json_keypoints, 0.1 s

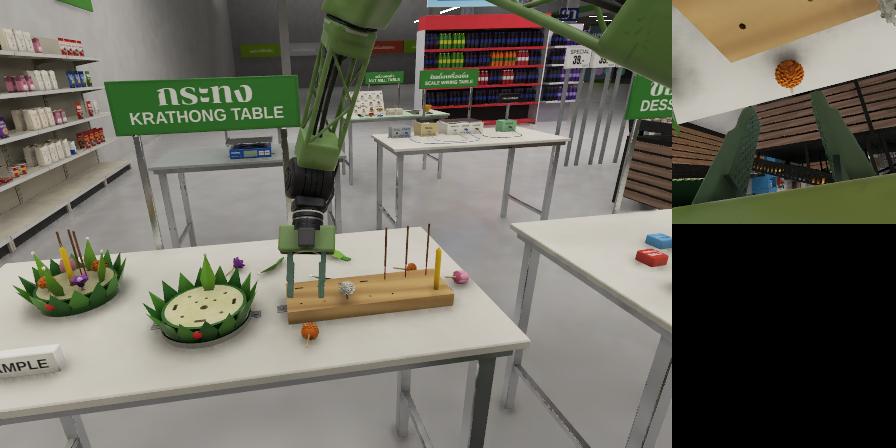R 806 125 78, -34 47 -81, -76 -64 -6, 49. Base. Camera 327 597 490, 60 -71 -36, -77 -63 -3
{"arm": {"points": [846.5, 68.0, 176.1, 832.1, 146.9, 80.4, 779.6, 102.6, 76.5]}, "base": [0.0, 0.0, 0.000]}

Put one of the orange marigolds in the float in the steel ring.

{"arm": {"points": [840.4, 70.2, 162.0, 822.2, 149.5, 67.3, 768.1, 107.0, 67.1]}}
